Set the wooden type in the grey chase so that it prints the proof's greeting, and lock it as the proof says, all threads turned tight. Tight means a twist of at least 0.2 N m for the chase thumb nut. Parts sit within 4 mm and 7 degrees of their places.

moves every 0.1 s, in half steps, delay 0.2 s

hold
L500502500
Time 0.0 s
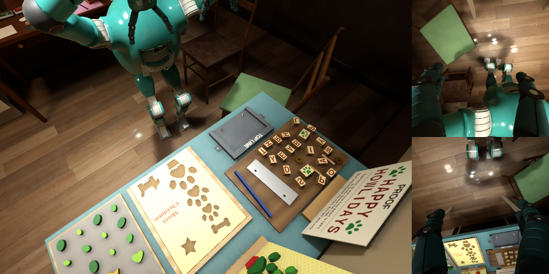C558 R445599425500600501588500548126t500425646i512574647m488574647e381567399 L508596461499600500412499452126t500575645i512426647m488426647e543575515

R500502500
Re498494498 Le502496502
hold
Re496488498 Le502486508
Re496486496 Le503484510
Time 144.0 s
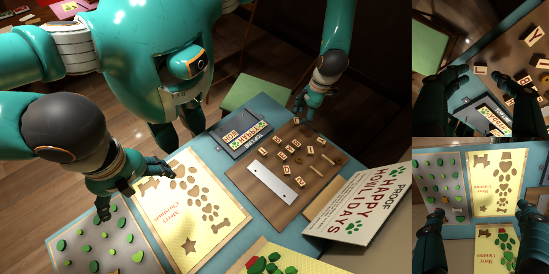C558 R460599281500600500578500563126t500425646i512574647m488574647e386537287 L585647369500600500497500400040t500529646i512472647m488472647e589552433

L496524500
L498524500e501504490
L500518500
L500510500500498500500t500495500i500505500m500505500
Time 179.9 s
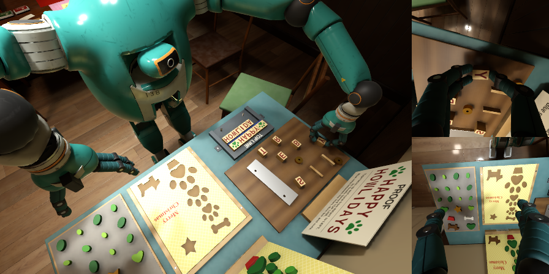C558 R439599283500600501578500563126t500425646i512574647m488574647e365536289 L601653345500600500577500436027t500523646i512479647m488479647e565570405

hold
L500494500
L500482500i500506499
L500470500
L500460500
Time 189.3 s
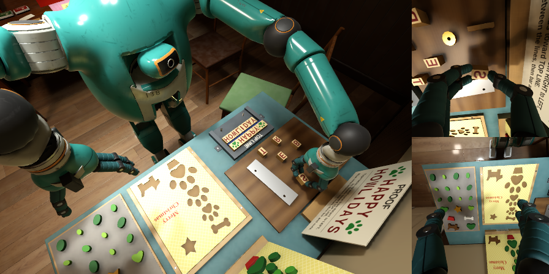C558 R439599283500600501578500563126t500425646i512574647m488574647e365537289 L572645307500600500546500411026t500521646i512478647m488478647e545573374

L477486557494496498500
L473490567494494498500
L466492580494494496500
L459494590492494496500e537454592
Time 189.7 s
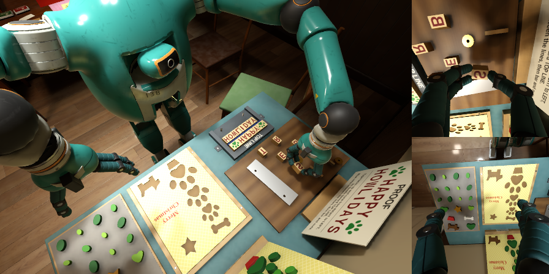C558 R439599283500600501578500563126t500425646i512574647m488574647e365537289 L568642319502600496549495413026t500521646i512478647m488478647e559563392

L455496602492492496500
L450500615492490496500
L448504619492490494500
L448504619490490495500
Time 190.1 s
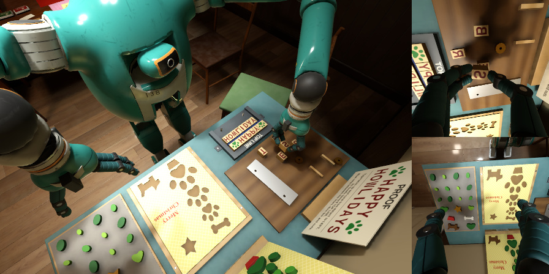C558 R439599283500600501578500563126t500425646i512574647m488574647e365536289 L559641341507599489554487417026t500521646i512478647m488478647e566554414

L446506619490490495500
L448508615492490494500
L457510594494492496500e496496572
L471512564496496498500
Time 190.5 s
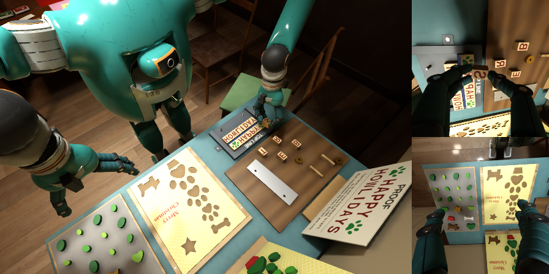C558 R439599283500600501578500563126t500425646i512574647m488574647e365537289 L548642366514597482560477423026t500521646i512478647m488478647e568551437

L486512533
L495514514
L498512504
hold
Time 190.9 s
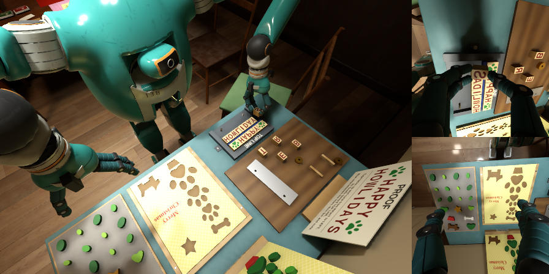C558 R439599283500600501578500563126t500425646i512574647m488574647e365537289 L544645375515597480561475425026t500521646i512478647m488478647e567552443

L500502498
hold
hold
hold
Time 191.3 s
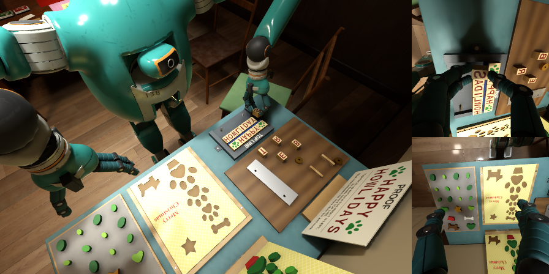C558 R439599283500600501578500563126t500425646i512574647m488574647e365537289 L544646375515597481561475425026t500521646i512478647m488478647e567552443

hold
L500506502500496500500
L502512504500494500500
L502516504
L500516502498498500500
L500512500
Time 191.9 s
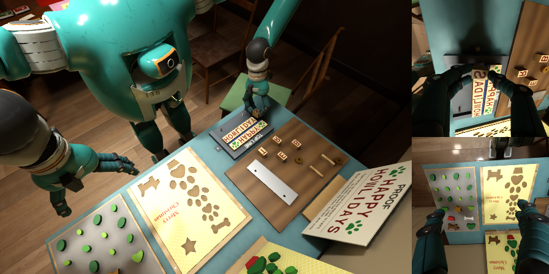C558 R439599283500600501578500563126t500425646i512574647m488574647e365537289 L545648376516597481563475426026t500521646i512478647m488478647e568553443

L500508500
L498504496
L496502494
hold
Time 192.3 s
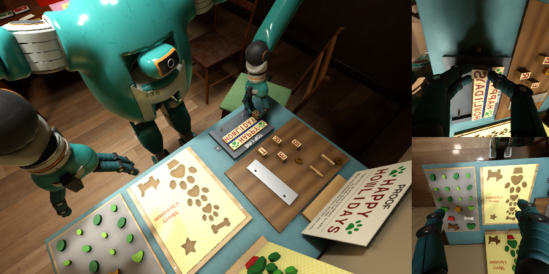C558 R439599283500600501578500563126t500425646i512574647m488574647e365537289 L545650376516597480563475427026t500521646i512478647m488478647e568555442

L500502500
L500506500
L500510500
L500510500
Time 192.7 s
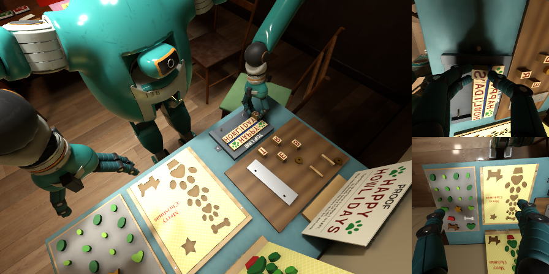C558 R439599283500600501578500563126t500425646i512574647m488574647e365537289 L544650375516597480563475427026t500521646i512478647m488478647e568555441

L500510500
L500510500
L500510502
hold
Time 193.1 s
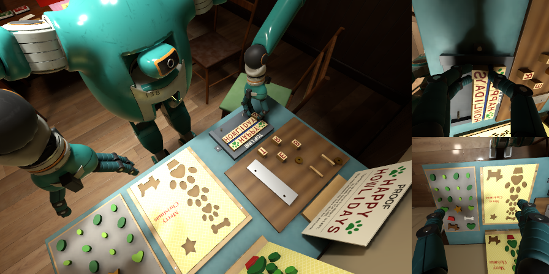C558 R439599283500600501578500563126t500425646i512574647m488574647e365537289 L544652375516597480563475427026t500521646i512478647m488478647e568557440

hold
hold
L504496496500502498500t500497499i500503499m500502499
L508492492500504498500t500499500i500500501m500501500
L508494492t500502500i500498500m500499500
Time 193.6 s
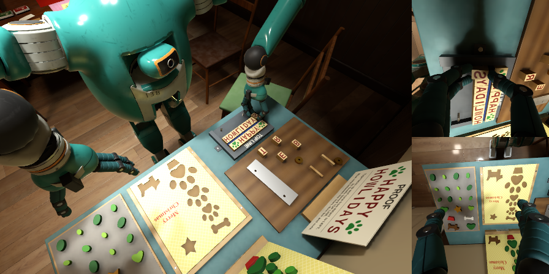C558 R439599283500600501578500563126t500425646i512574647m488574647e365537289 L544653375516597480563475427026t500521646i512478647m488478647e568557440

L508498492t500503500i500497500m500497500
L508500492t500504500i500497499m500497500
L506500494t500507500i500495500m500494500
L502496496i500496499m500496499
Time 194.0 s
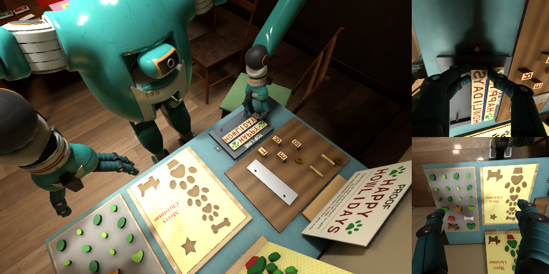C558 R439599283500600500578500563126t500425646i512574647m488574647e365537289 L545652374516597480562474426032t500523646i512474648m488475647e568557439

L498490500m500497499
L498486502i500500499m500500499e498484504
L500484498i500501500m500501500
L501482486502490500500m500502500
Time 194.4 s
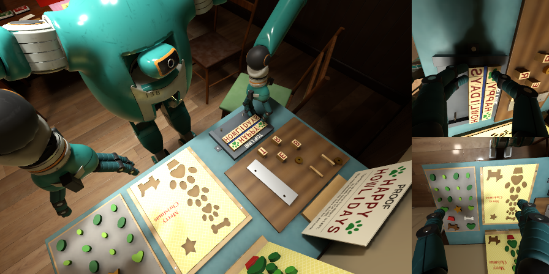C558 R439599283500600501578500563126t500425646i512574647m488574647e365537289 L546651373516597480562474426042t500529646i512470647m488470647e568556440

L502478470504476502500i500501500
L505480436506454506500i500501500
L507482404507432510500
L510488379507416512500e487510370
